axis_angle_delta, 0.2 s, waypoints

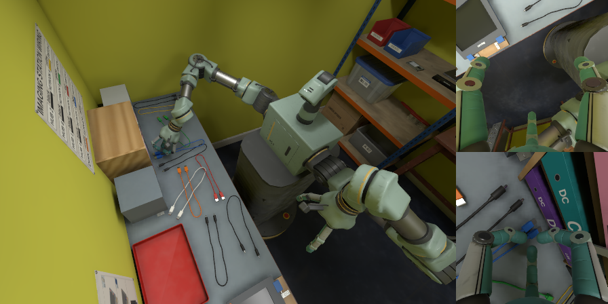R 557 -306 853, 54 -2 -84, 38 -89 27, 19, tips 0 -17 133, 15 8 132, -15 9 133. L 270 335 1126, 0 0 -100, 0 -100 0, 142, tips 0 82 147, 71 -41 147, -71 -41 147. Base. Camera 630 325 1714, -34 -45 -82, -86 50 9

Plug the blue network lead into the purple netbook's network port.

right position: 1.1 0.4 -3.5; rotation: -0.55 -0.83 0.01 0.4; thumb: 0.0 0.0 0.0; index: 0.1 0.1 0.0; middle: 0.0 0.1 0.0
left position: 0.0 0.0 0.0; rotation: -0.94 0.33 0.01 0.1
base: 0.0 0.0 0.0
